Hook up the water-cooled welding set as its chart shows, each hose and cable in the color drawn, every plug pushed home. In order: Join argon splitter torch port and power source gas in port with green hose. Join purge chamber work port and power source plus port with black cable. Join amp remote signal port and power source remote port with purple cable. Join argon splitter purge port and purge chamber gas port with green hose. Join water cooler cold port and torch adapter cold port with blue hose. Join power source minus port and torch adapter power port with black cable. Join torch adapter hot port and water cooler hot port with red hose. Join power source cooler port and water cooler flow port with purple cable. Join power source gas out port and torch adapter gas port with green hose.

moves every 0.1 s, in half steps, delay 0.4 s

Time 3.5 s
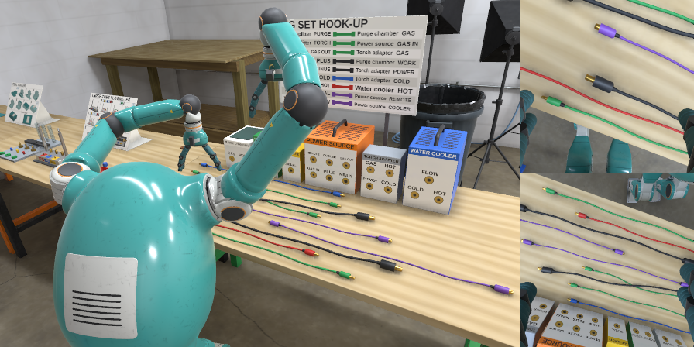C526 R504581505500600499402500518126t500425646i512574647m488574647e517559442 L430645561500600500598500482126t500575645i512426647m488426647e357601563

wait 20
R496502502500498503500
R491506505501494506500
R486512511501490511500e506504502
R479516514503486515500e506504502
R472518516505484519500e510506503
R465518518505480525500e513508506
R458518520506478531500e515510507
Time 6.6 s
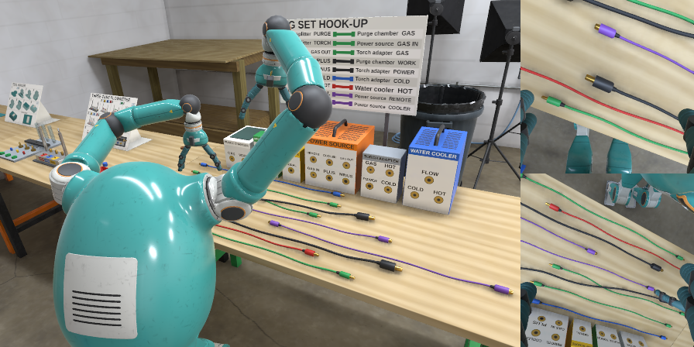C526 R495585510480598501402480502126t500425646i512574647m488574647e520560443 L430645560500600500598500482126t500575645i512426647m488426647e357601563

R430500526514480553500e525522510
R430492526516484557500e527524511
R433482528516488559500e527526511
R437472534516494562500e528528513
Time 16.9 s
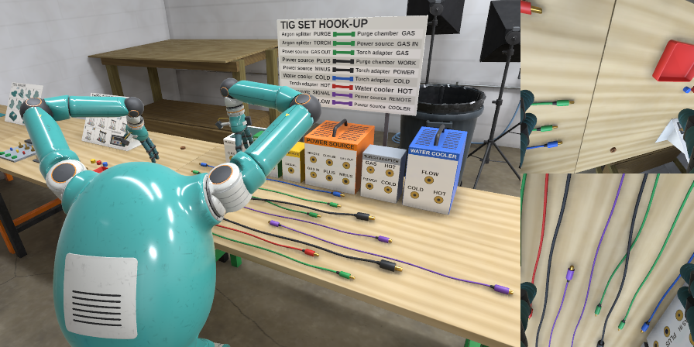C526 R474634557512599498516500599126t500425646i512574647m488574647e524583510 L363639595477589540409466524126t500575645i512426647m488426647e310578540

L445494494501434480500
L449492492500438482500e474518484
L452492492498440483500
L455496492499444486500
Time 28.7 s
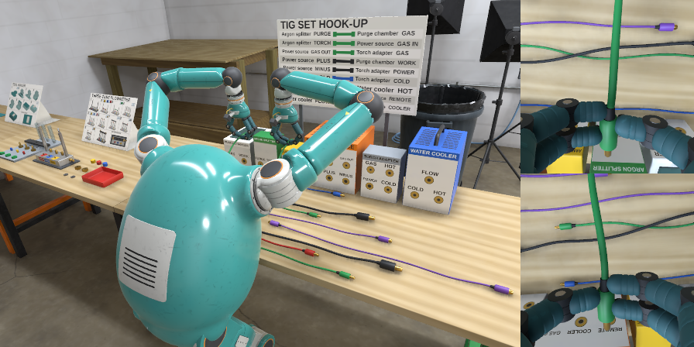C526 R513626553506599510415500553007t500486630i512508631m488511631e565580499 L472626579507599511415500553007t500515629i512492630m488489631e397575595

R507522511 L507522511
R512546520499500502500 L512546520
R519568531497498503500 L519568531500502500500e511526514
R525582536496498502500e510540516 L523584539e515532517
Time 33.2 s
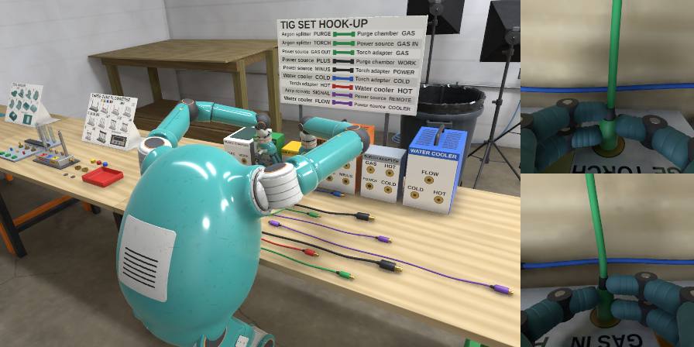C526 R536680589504600507414500551007t500485631i512507631m488510631e562612517 L494680617508599512417500555007t500514629i512492630m488489631e417604605

Rt500489499i500514500m500511500 Lt500504500i500494500m500495500
Rt500493499i500512500 Li500498500m500499500
Rt500496499
Rt500501499
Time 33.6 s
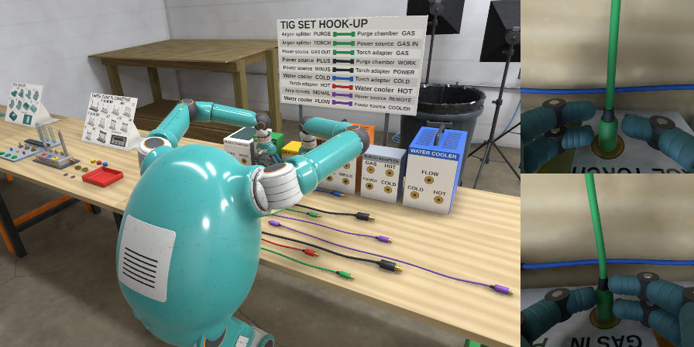C526 R535680589504600507414500551012t500482631i512510631m488512631e562612517 L494680616508599512417500556024t500522630i512481630m488480630e417604605

hold
hold
R500496497 L500496500
R496474492 L496476492
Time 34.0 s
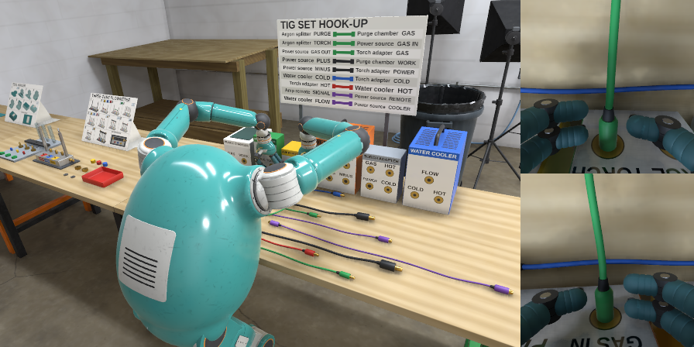C526 R535680589504600507414500551030t500475630i512522631m488522631e562612517 L494680616508599512417500556030t500524630i512477630m488477630e417604605

R493452484500502500500e506468489 L490454487500498500500e489468494
R495446475500510500500e510462482 L480448484500490500500
R502454468500522500500 L471456484500480500500
R512462463500530500500 L464466487500472500500
R517466460498534499500 L460472488499466502500
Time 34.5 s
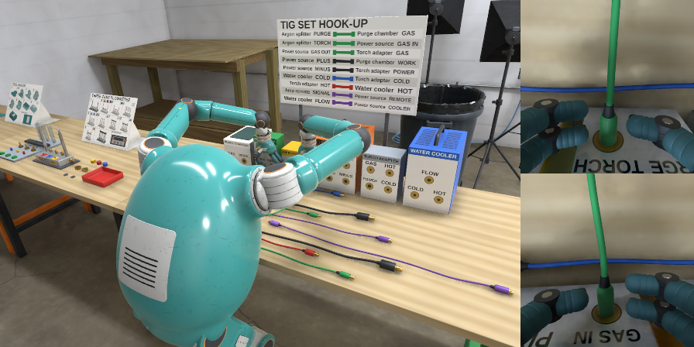C526 R535676588504600507414500551029t500476629i512522631m488523631e563611516 L493677615508599512417500555030t500524630i512477630m488477630e416603605

R518468458498536499500 L459472487499464502500
R518470458500538500500 L459474487500464500500
R524474458501538498500 L456476490500464500500
R528478459498536499500 L455478492499464502500
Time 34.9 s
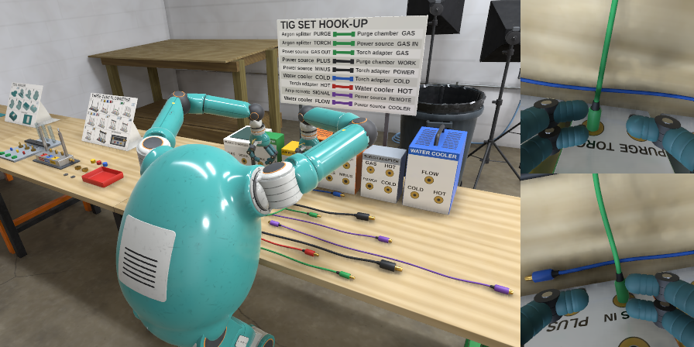C526 R536667581505600506424500565029t500476629i512522631m488523631e565604511 L487668612506599513409500541030t500524630i512477630m488477630e411596604

R529482461498536499500 L455480492497464500500
R530486463500538500500 L455484495498464499500
R533490462500538500500 L453486498500464500500
R536492462498536499500e513484462 L453488498499466502500e464486491
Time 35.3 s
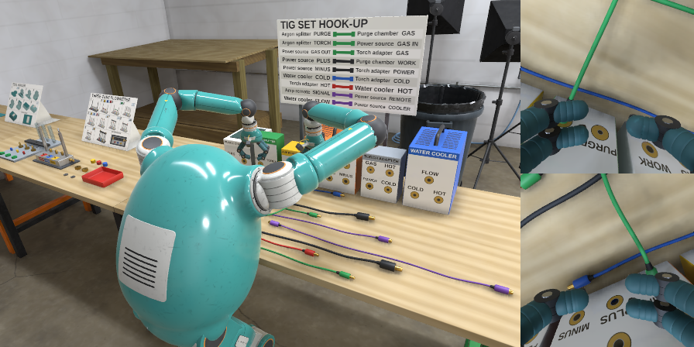C526 R541661572508600505446500584029t500476629i512522631m488523631e570600503 L477662610503599515401501515030t500524630i512477630m488477630e404592603

R537492463500536497500 L453490498499466502500
R537492463501536498500 L450492501500464500500
R540494463500536500500 L449494502500464500500
R542494462498538499500 L449494502499464502500
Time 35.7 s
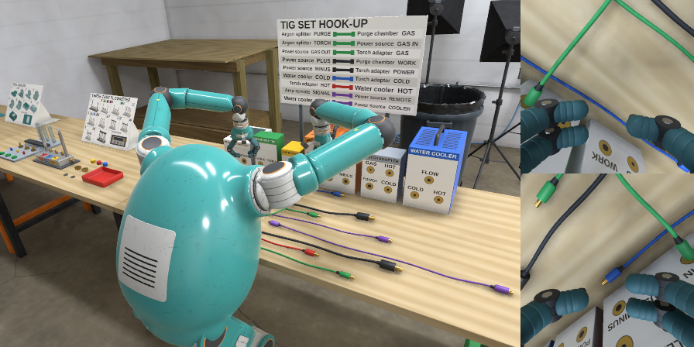C526 R548658564509600502471501596029t500476629i512522631m488523631e573598495 L467659609499599514401501488030t500524630i512477630m488477630e395590602

R540494460498538499500 L450494501499464502500
R539494462501536498500 L450496501500464500500
R540494463501536498500 L449494502498464499500
R540494463498536499500 L449494502498464499500
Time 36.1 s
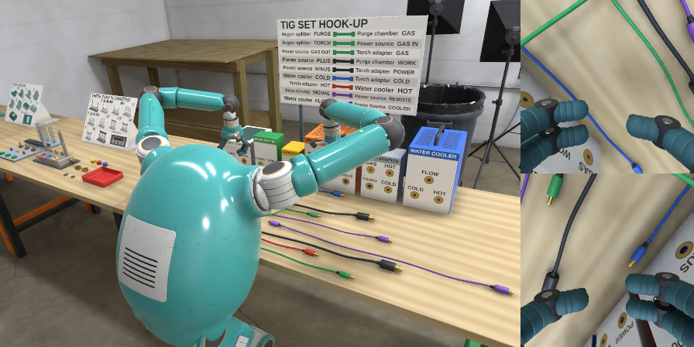C526 R557656556511599500498500600029t500476629i512522631m488523631e576596486 L456657609496599513407501462030t500524630i512477630m488477630e386589600

R537494463498536499500 L449494502499464502500
R534494468501532498500e502492466 L450494501499466502500
R521496481500520500500 L450494501500466500500
L449494502500464500500
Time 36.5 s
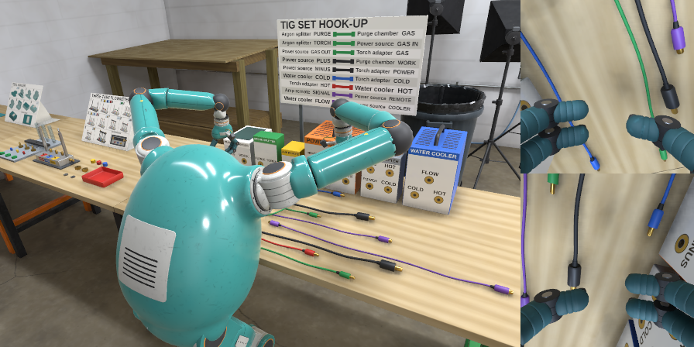C526 R565655547511599497526500597029t500476629i512522631m488523631e578595477 L445656609493599510421501438030t500524630i512477630m488477630e377589598

R500500500 L451496504499464502500
L456496503499470502500
L474498500500482500500
hold
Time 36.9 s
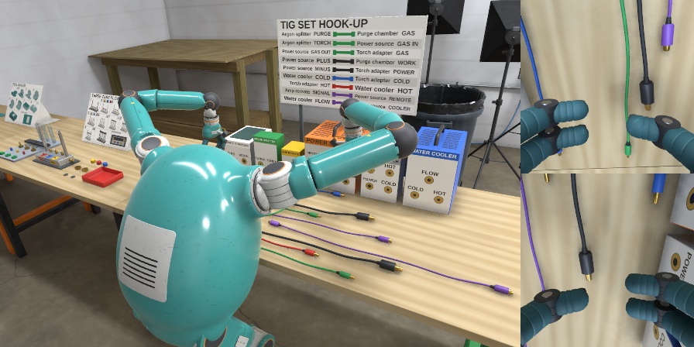C526 R571654541511599495544500590029t500476629i512522631m488523631e579594471 L434655609490599508440501420030t500524630i512477630m488477630e368590594

L500500500
hold
B499500500
B491497501
